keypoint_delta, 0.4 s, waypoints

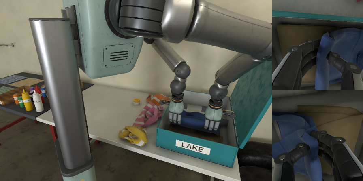R 393 548 733, 8 99 15, -40 17 -90, 6, tips 0 -21 143, 23 -6 144, 0 3 147, -23 -2 145. L 224 548 802, 8 99 15, 40 -17 90, 8, tips 0 22 144, 23 1 146, 0 -3 147, -23 -1 146. Base. Camera 648, 0 41 91, 100 1 0

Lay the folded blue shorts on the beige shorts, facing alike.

R491514481493503482497499493t500518492i500494497m500486493r500492496 L491514480493505482499500496t500479491i500509495m500514493r500509495 B500500500
